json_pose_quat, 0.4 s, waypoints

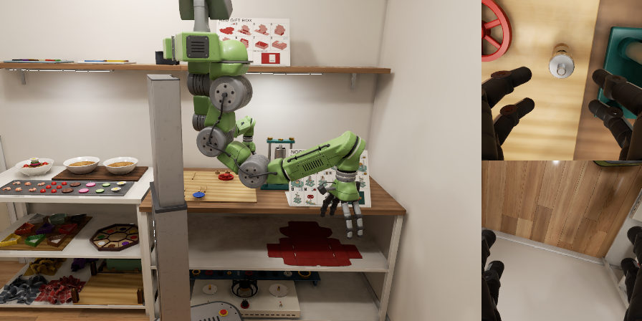R 378 -423 1014, 0 0 -100, 0 100 0, 126, tips 18 -74 147, 18 74 147, -18 74 147, -18 -74 147. L 410 553 892, 0 0 -100, 96 -28 0, 60, tips 18 38 146, 18 -38 146, -18 -38 147, -18 38 146. Base. Camera -233 -1230 1522, 31 90 -30, 95 -32 1
{"right": {"position": [0.378, -0.423, 1.014], "rotation": [0.001, 0.000, -1.000, 0.000], "gripper": 0.126, "thumb": [0.018, -0.074, 0.147], "index": [0.018, 0.074, 0.147], "middle": [-0.018, 0.074, 0.147], "ring": [-0.018, -0.074, 0.147]}, "left": {"position": [0.410, 0.553, 0.892], "rotation": [0.001, -0.799, -0.601, 0.001], "gripper": 0.060, "thumb": [0.018, 0.038, 0.146], "index": [0.018, -0.038, 0.146], "middle": [-0.018, -0.038, 0.147], "ring": [-0.018, 0.038, 0.146]}, "base": [0.000, 0.000, 0.000]}

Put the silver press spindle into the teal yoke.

{"right": {"position": [0.379, -0.422, 1.014]}, "left": {"position": [0.410, 0.553, 0.860], "rotation": [0.002, -0.799, -0.601, -0.002], "gripper": 0.026, "thumb": [0.018, 0.019, 0.146], "index": [0.018, -0.019, 0.147], "middle": [-0.018, -0.019, 0.147], "ring": [-0.018, 0.020, 0.146]}}
